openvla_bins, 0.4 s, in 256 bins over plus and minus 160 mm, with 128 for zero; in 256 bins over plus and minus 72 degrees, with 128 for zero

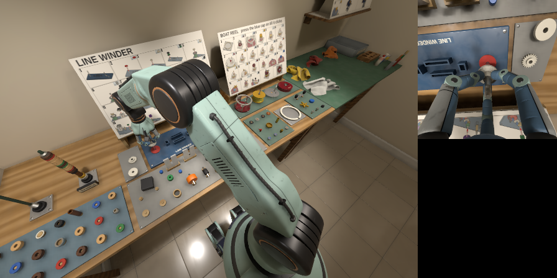R -288 6 719, 0 60 80, -100 -3 3, 16, tips 0 -15 146, 14 8 146, -14 8 146. Base. Camera 669, 0 -60 -80

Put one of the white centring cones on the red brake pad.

128 146 152 128 128 128 0 128 128 128 127 128 127 128 128 128 128 128 128
